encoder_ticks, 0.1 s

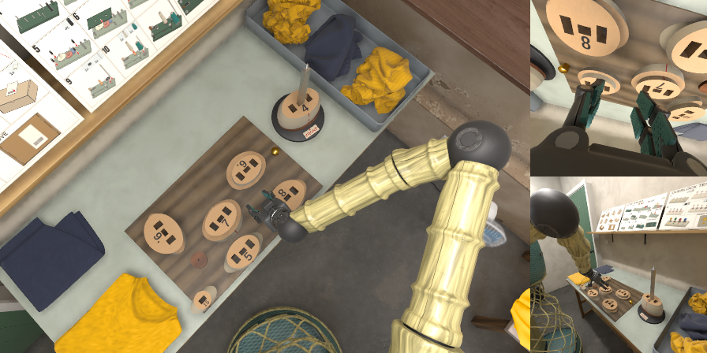R joints 106 46 36 132 23 49 -81, 612 -179 168, 54 16 -82, -31 95 -1, 55. Torso joints 821. Base. Camera 375 -90 1452, 24 -11 -97, -43 -90 -1
3259,2576,2457,3549,2308,2608,1130,55,821,0,0,2048

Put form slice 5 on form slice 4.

3175,2550,2502,3593,2193,2703,1197,55,823,0,0,2048
